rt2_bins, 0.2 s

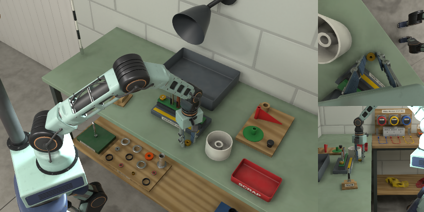R 558 -24 827, 1 0 -100, -100 -2 -1, 40. Base. Camera 45 -849 2025, 29 64 -71, 91 -42 -1

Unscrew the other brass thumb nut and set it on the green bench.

0 128 128 133 129 128 124 180 128 128 128
